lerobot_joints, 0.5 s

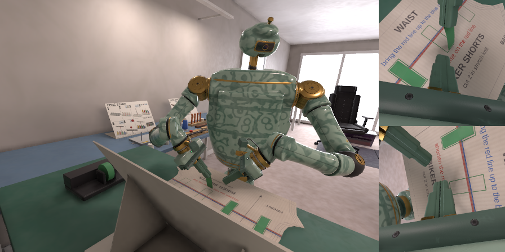R joints 35 32 -27 110 -139 120 -51, 404 -118 79, -17 62 -77, 81 -35 -47, 0. L joints 47 24 -58 111 -137 79 -45, 399 -47 67, 1 -71 -71, -100 -2 0, 0. Torso joints 328. Base. Camera 991 -26 404, -93 -26 -25, -28 96 5
{"right_j1.pos": 35.3, "right_j2.pos": 31.8, "right_j3.pos": -27.4, "right_j4.pos": 110.1, "right_j5.pos": -139.4, "right_j6.pos": 120.0, "right_j7.pos": -50.8, "right_grip.pos": 0, "left_j1.pos": 47.0, "left_j2.pos": 24.3, "left_j3.pos": -58.1, "left_j4.pos": 111.4, "left_j5.pos": -136.9, "left_j6.pos": 78.9, "left_j7.pos": -45.1, "left_grip.pos": 0, "t1.pos": 327.9, "forward.pos": 0.0, "left.pos": 0.0, "turn_left.pos": 0.0}

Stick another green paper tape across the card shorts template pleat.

{"right_j1.pos": 33.8, "right_j2.pos": 32.2, "right_j3.pos": -27.1, "right_j4.pos": 109.8, "right_j5.pos": -139.4, "right_j6.pos": 118.7, "right_j7.pos": -51.2, "right_grip.pos": 0, "left_j1.pos": 46.9, "left_j2.pos": 24.3, "left_j3.pos": -58.0, "left_j4.pos": 111.4, "left_j5.pos": -136.9, "left_j6.pos": 78.9, "left_j7.pos": -45.1, "left_grip.pos": 0, "t1.pos": 327.9, "forward.pos": 0.0, "left.pos": -0.1, "turn_left.pos": 0.0}
